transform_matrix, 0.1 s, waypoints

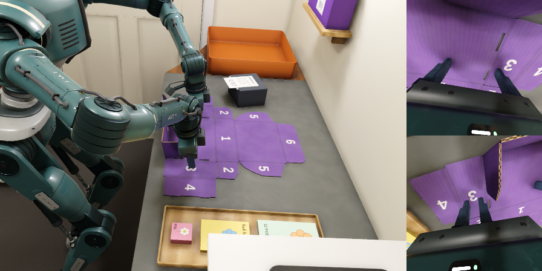R 450 -173 39, 14 15 -98, 4 99 16, 20. L 480 60 16, 14 -1 -99, 7 100 0, 100. Base. Camera 399 -955 738, 8 79 -61, 100 -5 7
right matrix: -0.989 0.036 0.144 0.450 0.058 0.986 0.154 -0.173 -0.137 0.161 -0.978 0.039; gripper: 0.020
left matrix: -0.987 0.074 0.142 0.480 0.073 0.997 -0.012 0.060 -0.143 -0.002 -0.990 0.016; gripper: 0.100
base: 0.000 0.000 0.000

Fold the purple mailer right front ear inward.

right matrix: -0.998 0.059 0.031 0.547 0.061 0.995 0.078 -0.191 -0.026 0.080 -0.996 0.024; gripper: 0.056
left matrix: -0.988 0.081 0.134 0.478 0.080 0.997 -0.015 0.061 -0.134 -0.004 -0.991 0.002
base: -0.001 0.001 -0.001
